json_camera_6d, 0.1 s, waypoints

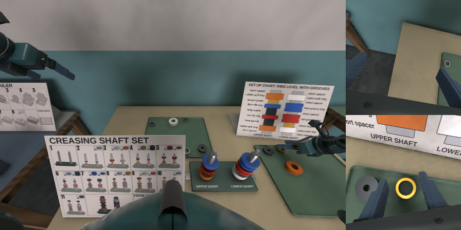R 549 146 575, -19 24 95, 94 -22 25, 48. L -409 -134 399, 0 19 98, 100 0 0, 110. Base. Head 0 41. Camera 1361, 0 -75 -66
{"right": {"position": [0.549, 0.146, 0.575], "rotation": [-0.274, -0.944, 0.184, 0.942, -0.225, 0.249], "gripper": 0.048}, "left": {"position": [-0.409, -0.134, 0.399], "rotation": [0.003, -0.983, 0.186, 1.000, 0.003, 0.000], "gripper": 0.110}, "base": [0.000, 0.000, 0.000], "head": [-0.001, 0.722]}

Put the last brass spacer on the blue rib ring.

{"right": {"position": [0.549, 0.157, 0.584], "rotation": [-0.281, -0.942, 0.183, 0.940, -0.232, 0.248], "gripper": 0.048}, "left": {"position": [-0.410, -0.133, 0.399], "rotation": [0.009, -0.982, 0.187, 1.000, 0.009, -0.001], "gripper": 0.110}, "base": [0.000, 0.000, 0.000], "head": [-0.004, 0.720]}
